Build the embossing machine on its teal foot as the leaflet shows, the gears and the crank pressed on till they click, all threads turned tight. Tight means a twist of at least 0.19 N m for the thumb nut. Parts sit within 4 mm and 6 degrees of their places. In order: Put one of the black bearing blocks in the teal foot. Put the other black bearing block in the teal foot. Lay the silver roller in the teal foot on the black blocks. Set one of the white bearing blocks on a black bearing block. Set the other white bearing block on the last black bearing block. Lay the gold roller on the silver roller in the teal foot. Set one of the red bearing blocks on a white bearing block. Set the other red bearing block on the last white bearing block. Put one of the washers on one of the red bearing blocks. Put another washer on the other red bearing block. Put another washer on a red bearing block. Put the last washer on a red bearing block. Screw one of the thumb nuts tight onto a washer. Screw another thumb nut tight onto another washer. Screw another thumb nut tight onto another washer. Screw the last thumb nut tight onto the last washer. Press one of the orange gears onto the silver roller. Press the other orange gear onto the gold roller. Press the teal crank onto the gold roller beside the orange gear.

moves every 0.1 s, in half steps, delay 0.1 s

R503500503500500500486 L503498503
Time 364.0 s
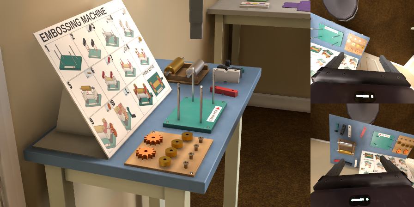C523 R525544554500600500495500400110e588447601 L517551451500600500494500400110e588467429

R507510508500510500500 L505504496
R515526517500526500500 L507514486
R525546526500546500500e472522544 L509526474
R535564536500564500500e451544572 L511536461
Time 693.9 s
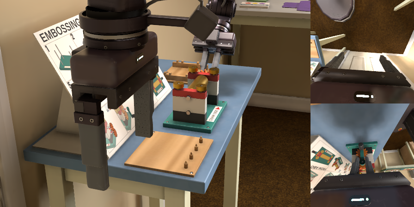C523 R532604535475571434593500464016e614524548 L490564358500600500465500406110e553474321

hold
R494494478
R496496490
R500498497
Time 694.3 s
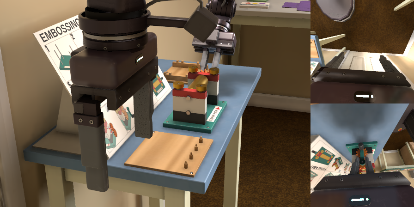C523 R532604535475571434593500464016e614524549 L490564357500600500465500406110e553475320

R501498502
R502498506
R505498509
hold
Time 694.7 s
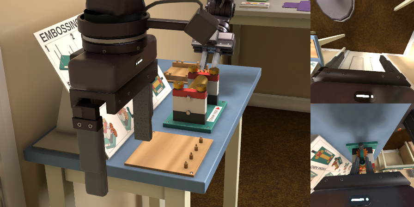C523 R531604535475570433594500466016e612524548 L490564356500600500465500406110e553474320

hold
R503498503
hold
hold
R502498499
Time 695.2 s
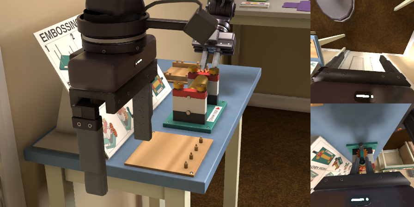C523 R532604536475570433594501466016e612524548 L490564357500600500465500406110e553474320

R500498494500500500515
R499498493
R500498494
hold
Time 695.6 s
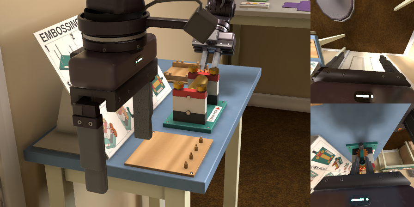C523 R531604536475570433594500465024e612524548 L490564357500600500465500406110e553474320

hold
hold
hold
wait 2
R506486510
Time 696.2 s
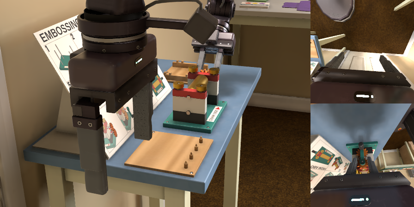C523 R531604535475570433594500466031e612524548 L490564357500600500465500406110e553474320

R512470526
R519452542
R522440552
R523438554e482452497
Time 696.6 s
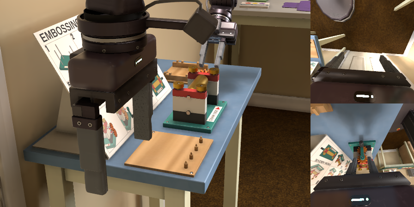C523 R534597543475570433594501465031e612521548 L490564357500600500465500406110e553474320

R522444550e479448494
R517456538e479458494
R510470523e479474494
R506486510e483490496
